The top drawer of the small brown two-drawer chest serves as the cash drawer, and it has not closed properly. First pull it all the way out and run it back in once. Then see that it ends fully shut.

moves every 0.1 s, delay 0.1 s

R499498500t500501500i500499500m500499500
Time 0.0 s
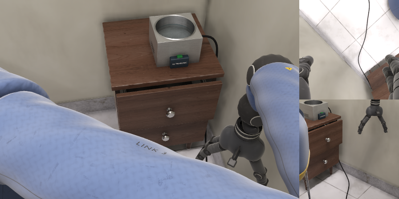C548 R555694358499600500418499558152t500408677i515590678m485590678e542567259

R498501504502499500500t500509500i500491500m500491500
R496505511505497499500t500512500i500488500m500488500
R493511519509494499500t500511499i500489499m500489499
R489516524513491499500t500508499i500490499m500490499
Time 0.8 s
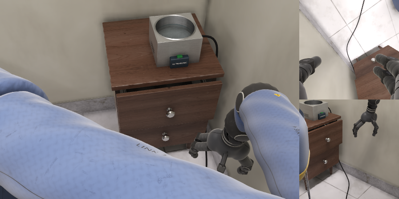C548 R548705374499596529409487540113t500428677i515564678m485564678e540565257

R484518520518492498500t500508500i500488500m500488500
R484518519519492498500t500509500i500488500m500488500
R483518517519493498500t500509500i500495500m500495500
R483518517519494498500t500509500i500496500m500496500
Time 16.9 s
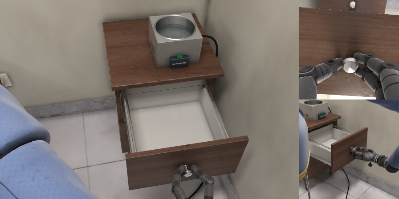C548 R530731376483500599401500483018t500477676i515519677m485517677e523627243

R499498498
hold
R499498500
R498498507
R496498516
R494498530
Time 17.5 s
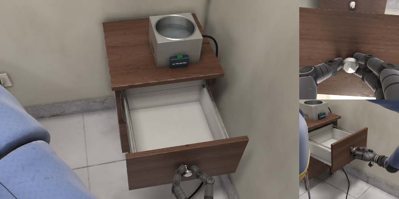C548 R530731377483500599401500483018t500477675i515519677m485517677e523627244

R491498542
R489498554
R488498559
R488498560
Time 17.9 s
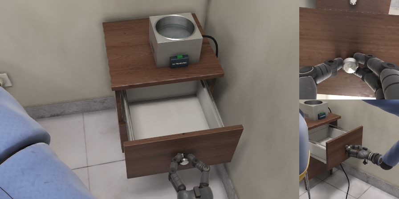C548 R527731394483500599401500483018t500477675i515518677m485517677e523636248

R489498559
R489498560
R488498560
R488498560
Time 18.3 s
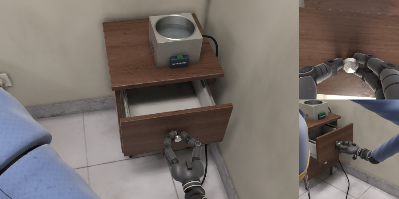C548 R523731417483500599401501483018t500477675i515519677m485517677e523648257

R489498558
R490498552
R492498544
R493498535
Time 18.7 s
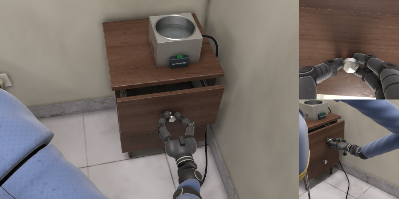C548 R519731438483500598402501483018t500478675i515519677m485517677e522659267

R494498528
R495499523
R496499519
R497498515
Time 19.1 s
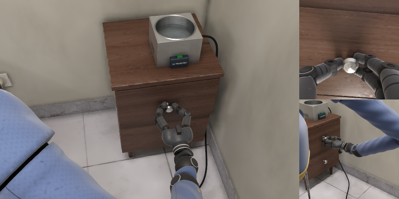C548 R518731447483500598402500483018t500478675i515519677m485517677e521663272

R497499513
R497499512
R498498511
hold
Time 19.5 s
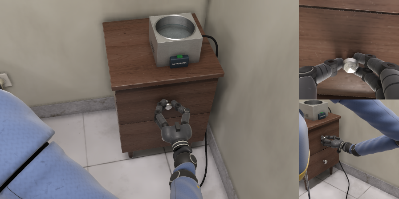C548 R517731449483500598402501483018t500478675i515519677m485517677e521664273

hold
R498498505t500514495i500490497m500490497
R499498501t500503499i500497499m500497499
R499498500t500499500i500501500m500501500
Rt500498500i500503500m500503500
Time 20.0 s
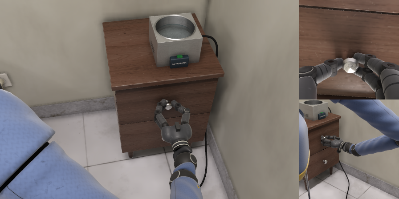C548 R517731449483500598402500483019t500477675i515519677m485517677e521664273

Rt500497500i500504500m500504500
R500499499t500494501i500507501m500508501
R500499495t500482501i500519501m500521501
R501499492t500475501i500526501m500527501
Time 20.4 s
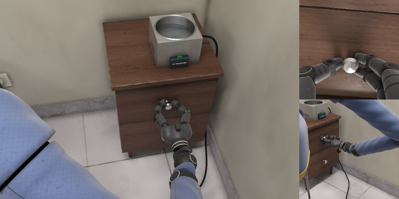C548 R517731448483500599401500483030t500472675i515525677m485523677e521663272

R502498483t500483501i500520501
R504498473i500510500m500510500
R507498459
R508499451
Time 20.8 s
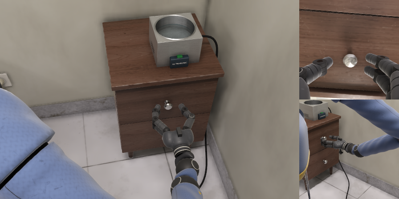C548 R519731439483500598402500483072t500452677i515546678m485546678e522657265

R508499452
R507498460
R505499470
R503499478
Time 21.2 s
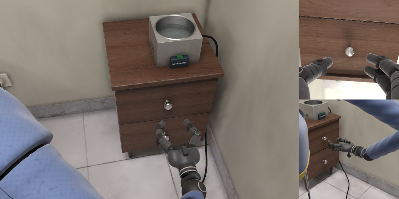C548 R522731420483501598402500483072t500452677i515547678m485546678e522647256

R502499488
hold
hold
hold
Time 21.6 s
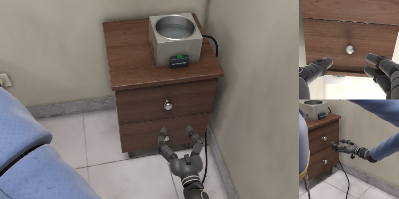C548 R523731416483500598402500483072t500452677i515547678m485546678e522646255

hold
R499498500
hold
hold
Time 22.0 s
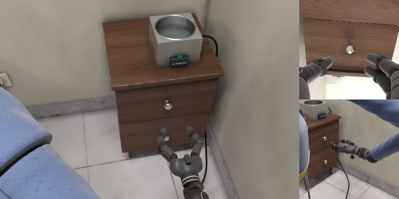C548 R523731416483500598402500483072t500452677i515547678m485546678e522646255

hold
hold
hold
hold
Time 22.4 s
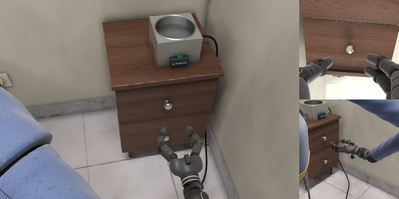C548 R523731416483500598402500483072t500452677i515547678m485546678e522646255

done
